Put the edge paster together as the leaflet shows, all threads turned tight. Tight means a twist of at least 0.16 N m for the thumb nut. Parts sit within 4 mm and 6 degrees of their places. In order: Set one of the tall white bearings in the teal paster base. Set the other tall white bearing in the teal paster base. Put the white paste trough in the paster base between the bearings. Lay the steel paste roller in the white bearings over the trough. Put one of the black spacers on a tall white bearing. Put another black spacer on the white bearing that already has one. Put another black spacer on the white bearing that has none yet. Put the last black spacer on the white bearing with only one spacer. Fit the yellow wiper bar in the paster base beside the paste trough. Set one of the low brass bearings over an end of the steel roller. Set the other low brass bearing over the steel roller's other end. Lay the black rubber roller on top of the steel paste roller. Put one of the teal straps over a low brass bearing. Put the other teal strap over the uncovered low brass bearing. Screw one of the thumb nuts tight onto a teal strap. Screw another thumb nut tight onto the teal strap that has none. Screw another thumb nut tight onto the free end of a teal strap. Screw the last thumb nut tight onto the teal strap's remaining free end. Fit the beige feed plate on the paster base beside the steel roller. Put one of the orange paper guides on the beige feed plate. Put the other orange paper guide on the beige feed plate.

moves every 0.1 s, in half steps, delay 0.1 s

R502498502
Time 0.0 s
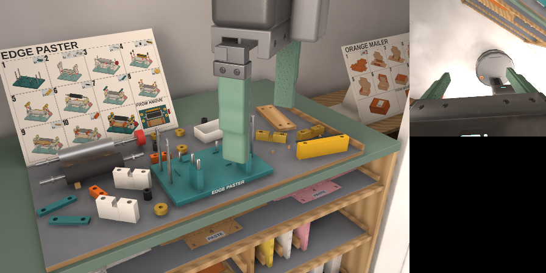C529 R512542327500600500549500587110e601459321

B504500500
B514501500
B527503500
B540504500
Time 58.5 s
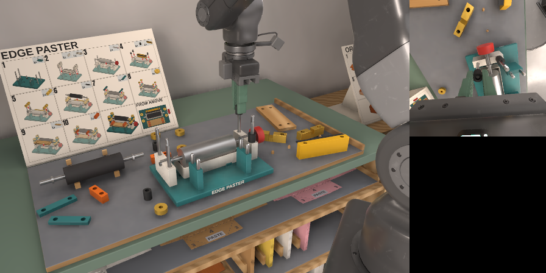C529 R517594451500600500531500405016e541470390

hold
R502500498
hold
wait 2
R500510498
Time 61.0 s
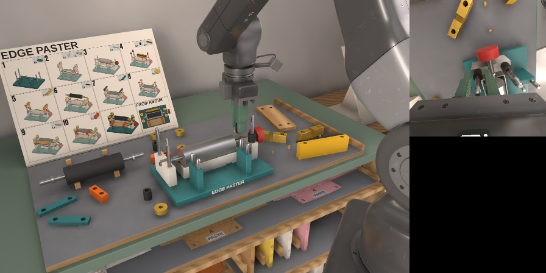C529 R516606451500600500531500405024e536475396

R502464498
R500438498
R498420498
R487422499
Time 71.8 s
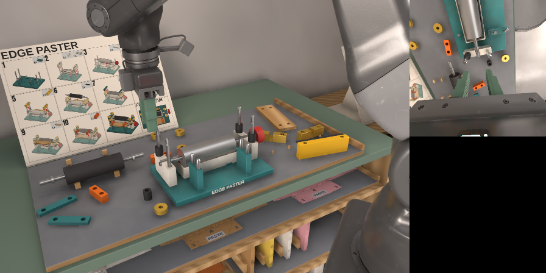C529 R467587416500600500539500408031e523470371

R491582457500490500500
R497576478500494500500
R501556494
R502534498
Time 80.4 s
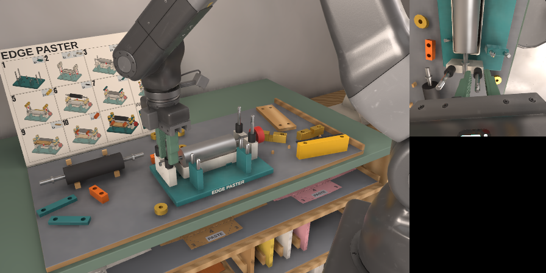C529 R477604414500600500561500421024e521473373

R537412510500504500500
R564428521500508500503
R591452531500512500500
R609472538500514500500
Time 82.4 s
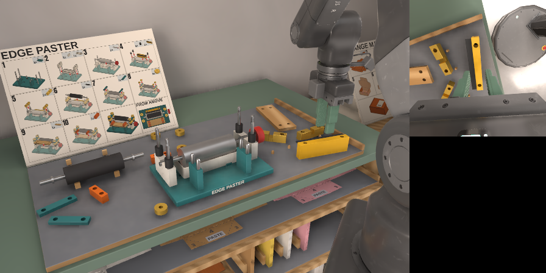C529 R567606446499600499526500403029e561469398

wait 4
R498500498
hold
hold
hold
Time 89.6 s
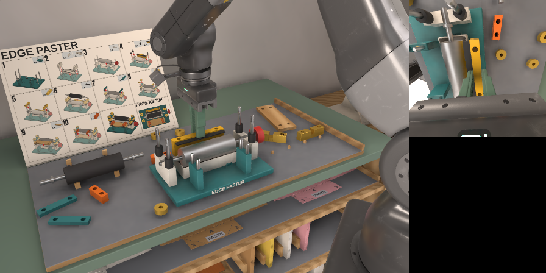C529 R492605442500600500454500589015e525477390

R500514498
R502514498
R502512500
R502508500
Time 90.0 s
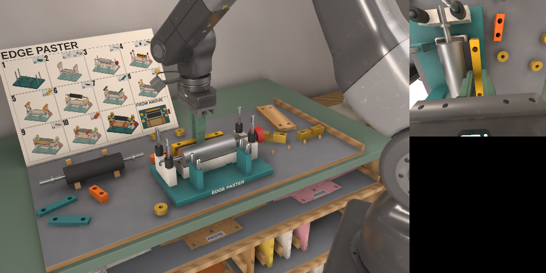C529 R491608442500600500454500589015e523479392

hold
hold
R502498498500500500510
R502498498500500500504
hold
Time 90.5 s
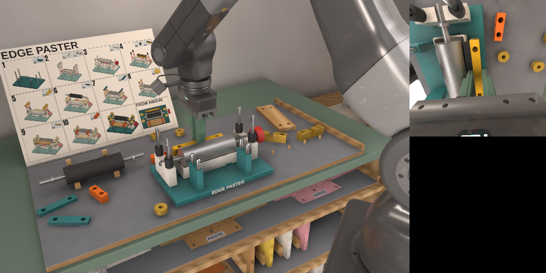C529 R492610442500600500454500589015e522479392

hold
hold
hold
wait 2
R500482498
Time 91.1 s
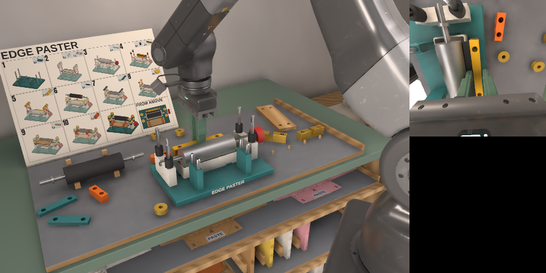C529 R492610442500600500454500589019e522479392

R504460499
R518430506500508500500
R536412517500518500506
R564414529500530500500
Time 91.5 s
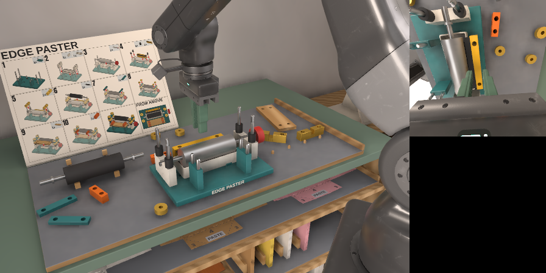C529 R494599444500600500457500590019e527475389

R586430538500540500513
R601454548500546500500
R608478552500550500500
R608506552500552498500
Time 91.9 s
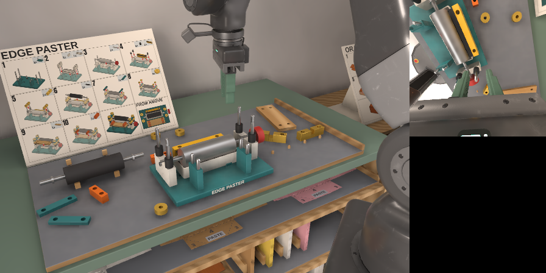C529 R510587451499600500482500598032e540469387

R605528549500550498500
R593556543502544498500
R578578536502536500500
R552586523500524500500
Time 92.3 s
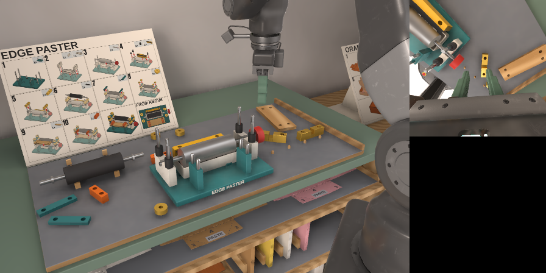C529 R532592462500600500518500598032e547471396

R529582512500514500500
R511562502
R503538497
R502516498502500500500
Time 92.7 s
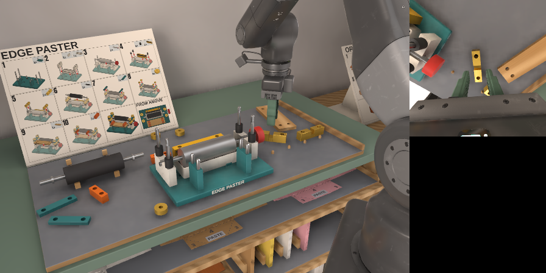C529 R539609466499600499531501595032e546479408

hold
hold
R499508496
R499522496
R499534496
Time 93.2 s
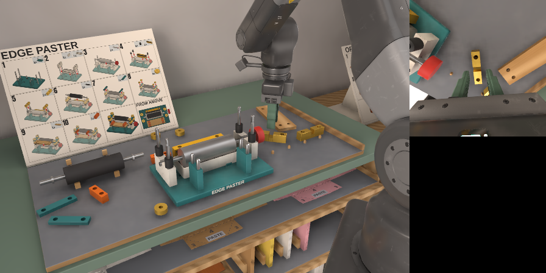C529 R539612466499600500531500595032e545480410

R499538496
R500530498
R500518498
R500506498
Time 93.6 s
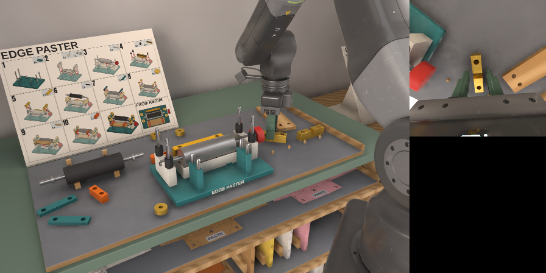C529 R539620466500600500531500595032e543484414

hold
R502500498
R502498498500500500468
R502498498
hold
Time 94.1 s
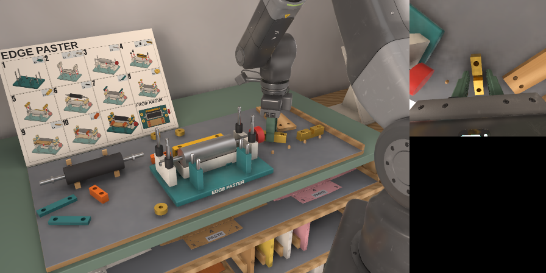C529 R539621466500600500531500595032e543485415

hold
hold
hold
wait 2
R500480498
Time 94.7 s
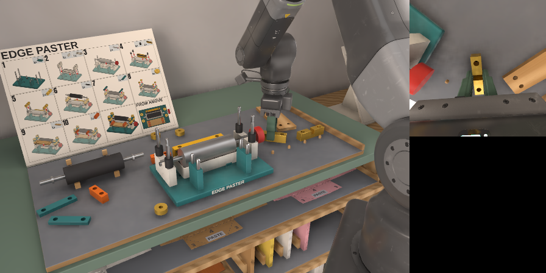C529 R539621466500600500531500595018e543485415

R499458496500502500500
R492424490500510500500
R483400479500520500500
R470388466500534500500
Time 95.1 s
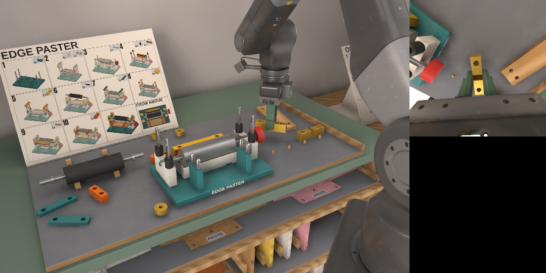C529 R538610464500600500536500593018e545480409

R461390453500546500500
R451404443500556500500
R445426438500564500500
R446458440498562500500
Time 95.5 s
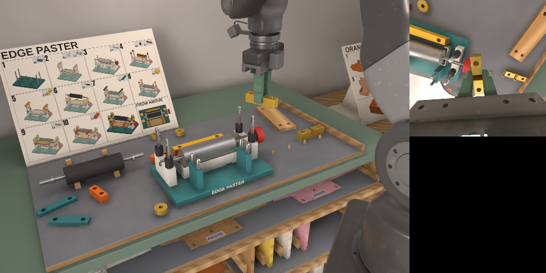C529 R529588454500600501566500575018e548468390

R454486449498552500500
R470506466500536500500
R483514479500520500500
R492510490500508502500
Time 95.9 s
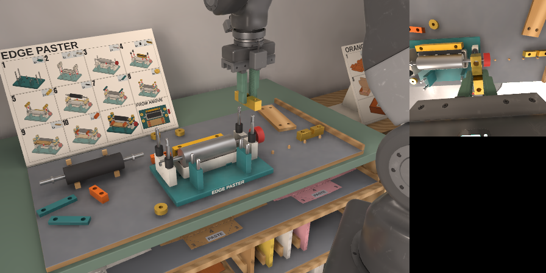C529 R520586445500600500587499549018e547465382

hold
hold
hold
R502504500
R502510500
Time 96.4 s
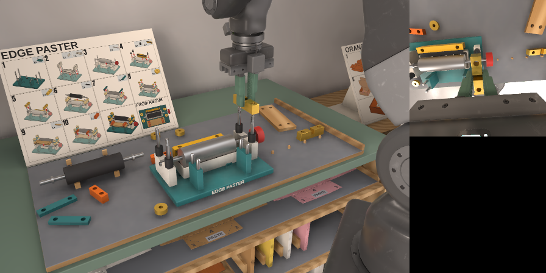C529 R520587445500600500588500547018e546465382

R502512498
R502512498
R502514498
R502516498
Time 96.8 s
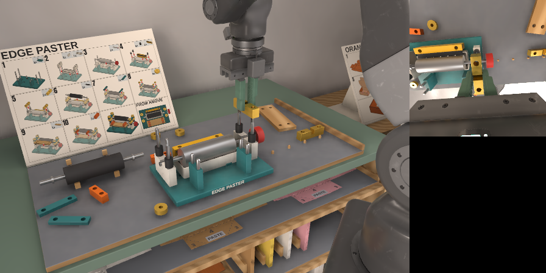C529 R520590445500600500588500547018e545466383

R500512498
R500506498
R502502498
R502502498
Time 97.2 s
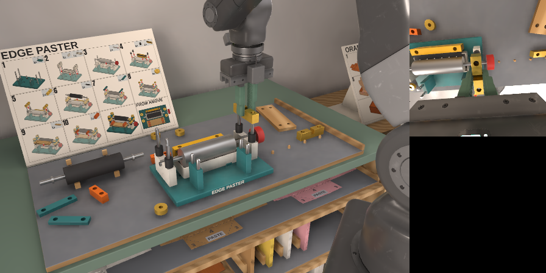C529 R520593445500600500588500547018e543467385

R502502498
R502502498
R502502498
hold
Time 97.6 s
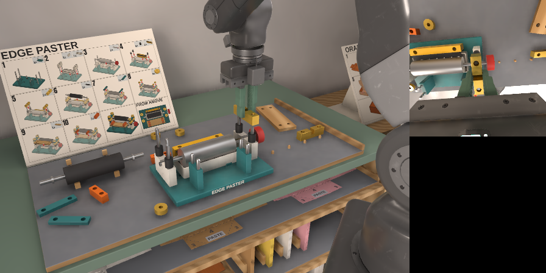C529 R520594445500600500588500547018e543467386

hold
hold
R500510498
R500524498
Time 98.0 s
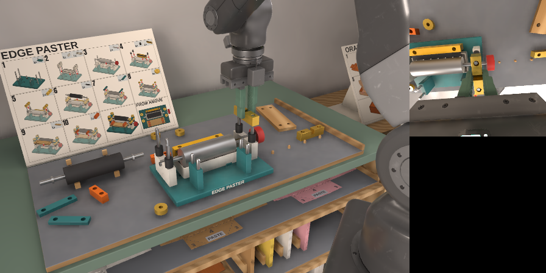C529 R520595445500600500588500547018e543468386

R502528498
R502520498
R502510498
hold
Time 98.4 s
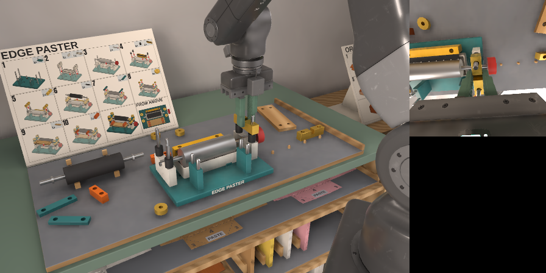C529 R520600445500600500588500547018e541470389

hold
hold
R502498498500500500510
R500498498500500500507
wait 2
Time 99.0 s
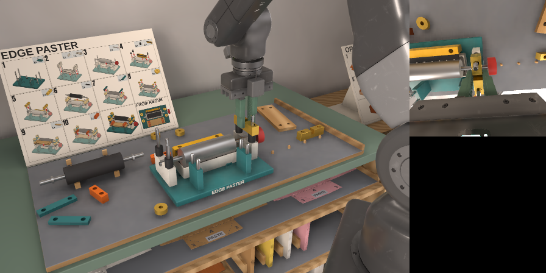C529 R520601445500600500588500547026e540470390

hold
hold
hold
hold
R502484500
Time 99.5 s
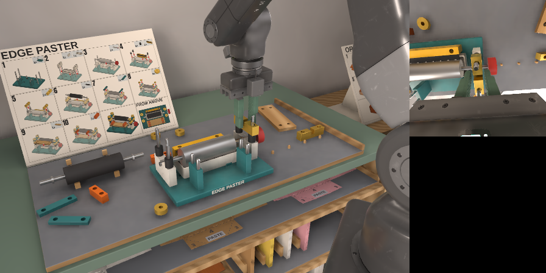C529 R520600445500600500588500547025e540470389

R504464499500504500500
R515436505500514500500
R527420512500528500503
R546426521500546500500
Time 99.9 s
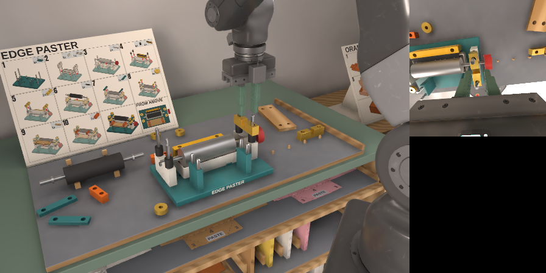C529 R522591446500600500592500540025e544467386

R557446526500558500505
R562470531500564500500
R563488533500566500507
R564510531500566498500
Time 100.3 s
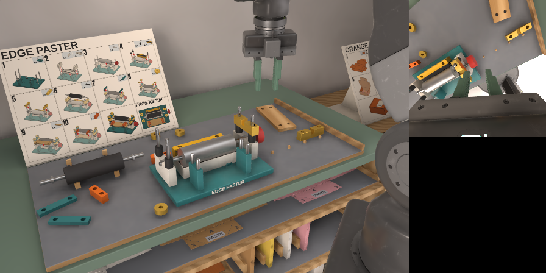C529 R534581452499600500600501498032e552464382

R562526531500566498500
R562546531500566500500
R562562531500566500500
R562578531500566500500
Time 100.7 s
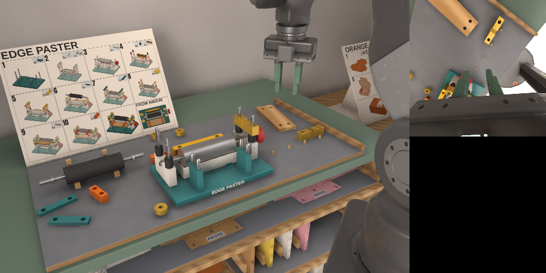C529 R547588459500600500587500450032e555466390

R560584530502562500500
R555580525502554500500
R543568519502546498500
R529546512500532498500
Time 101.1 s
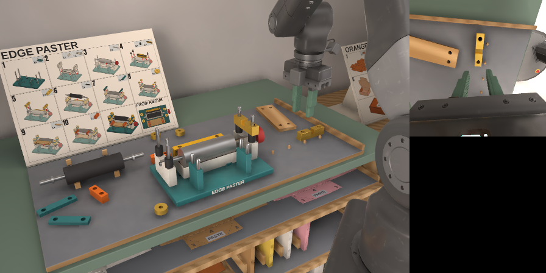C529 R560606466500600500557500418032e557474405

R516528507500518500500
R509512502
hold
R500498498502500500500
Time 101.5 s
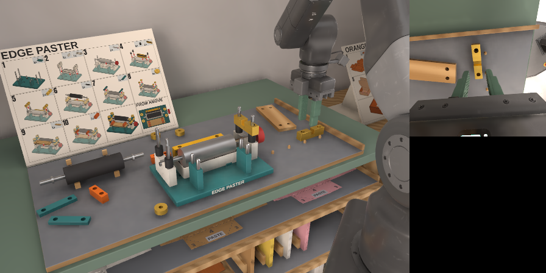C529 R563611468500600500547500412032e558479412

hold
hold
R499510496
R499522496
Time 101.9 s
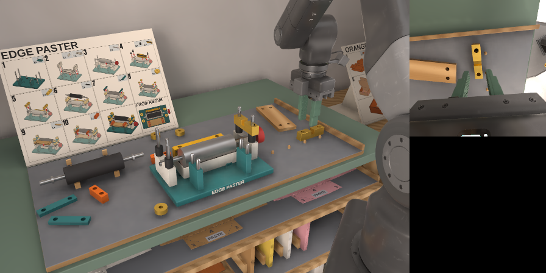C529 R563612468500600500547500412032e558479412

R499534496
R500538498
R499532496
R500518498
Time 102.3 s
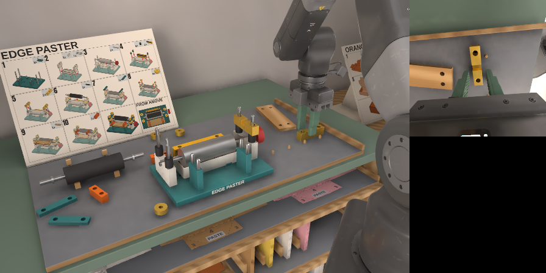C529 R563619467500600500547500412032e557482416

R500508498
hold
hold
R500496498500500500468
hold
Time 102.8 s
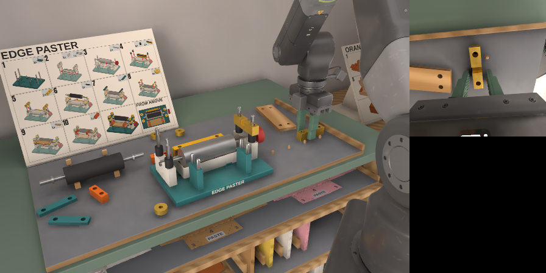C529 R563621467500600500547500412032e556484418

hold
hold
hold
hold
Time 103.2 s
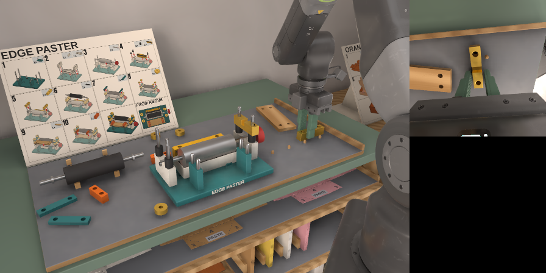C529 R563621467500600500547500412024e556484418

hold
hold
R502482498
R497462497500498500500
R481434488500490500500
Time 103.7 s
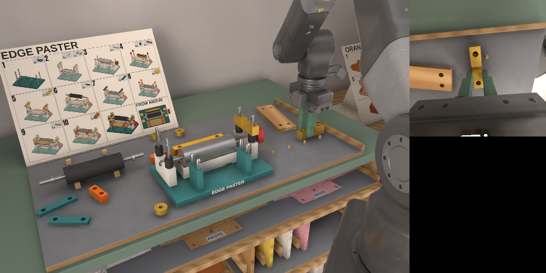C529 R563620467500600500547500412017e557483417

R462414476500480500500
R441408464500470500500
R427416455500462500500
R417424451500458500500
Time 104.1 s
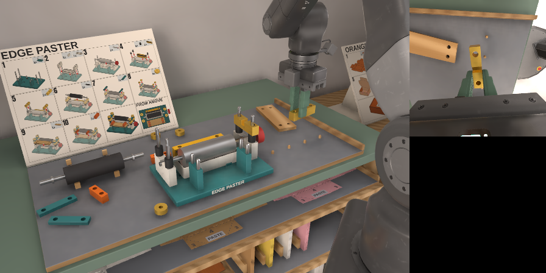C529 R553601462500600500562500421017e555474403

R413430449500456500500
R410436446500454500500
R407442443500452500500
R403450441500450500500
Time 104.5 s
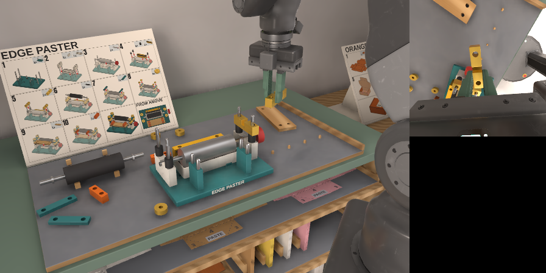C529 R537589452501600500581500442017e551466387

R399460440498448500500
R397472441498446502500
R394482439500446502500
R394494437500446500500
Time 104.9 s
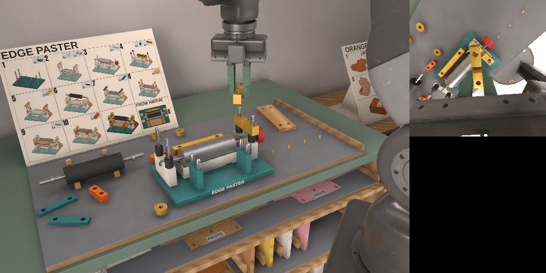C529 R513580438500600500598500482017e548463376

R394504437500444500500
R394514439498446500500
R399520440498448502500
R409524448500454502500
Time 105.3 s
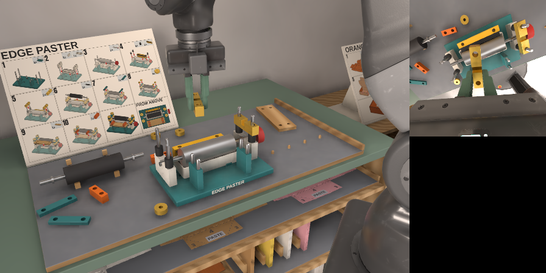C529 R490581425501600500598499521017e539464371

R425524455500460502500
R450522470500474500500
R474518483500486500500
R490510494
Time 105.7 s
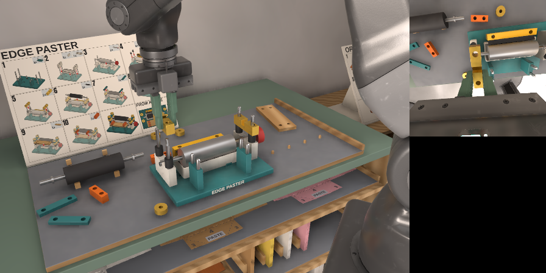C529 R477586417500600500590499544017e529467370

R498502498500498502500
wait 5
R502498500
hold
hold
R502504500
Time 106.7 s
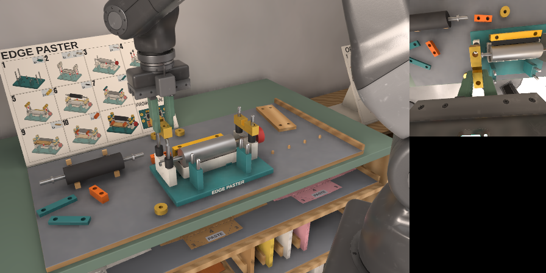C529 R475587417500600500589500546017e528468370

R502510500
R504512499
R503510497
R502512498
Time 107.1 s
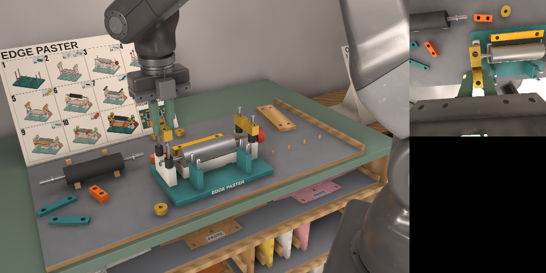C529 R475589417500600500589500546017e527469371

R500516500
R502512500
R502506500
R502502498
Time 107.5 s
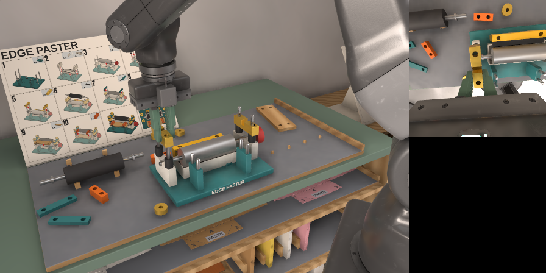C529 R475593417500600500589500546017e525470372

R502502500
R502504500
R502504500
hold
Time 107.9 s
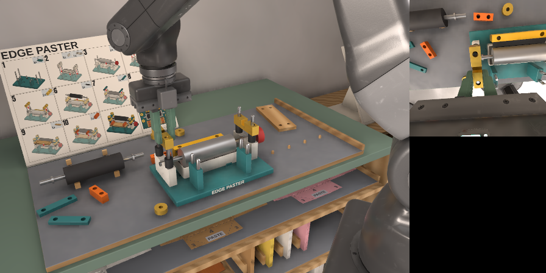C529 R475594417500600500589500546017e524470372

hold
hold
R502510498
R502524498
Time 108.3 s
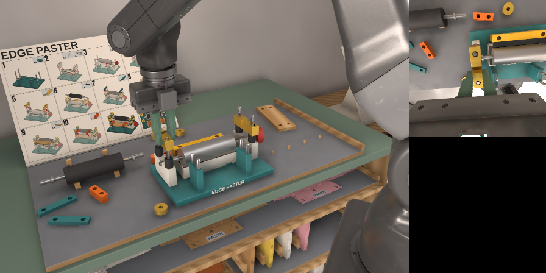C529 R475594417500600500589500546017e524470372

R502528500
R502522500
R502510500
hold
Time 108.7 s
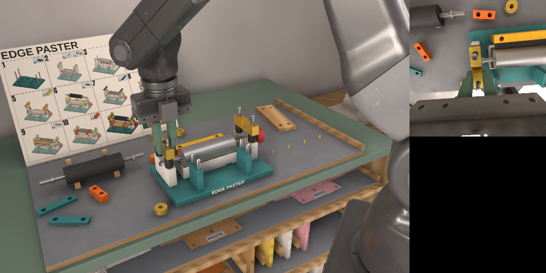C529 R475600417500600500589500546017e521473374

hold
R502498498500500500510
R502498498500500500508
hold
R502498500
hold
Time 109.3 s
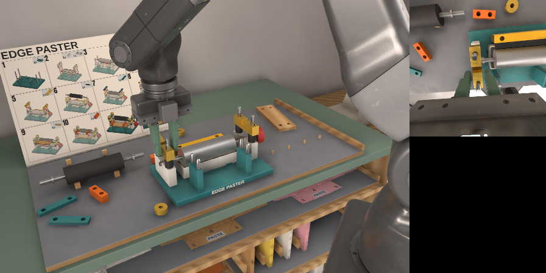C529 R475601417500600500589500546026e521473374

hold
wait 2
R502482500
R500464500500502500500
R492440502500510500500
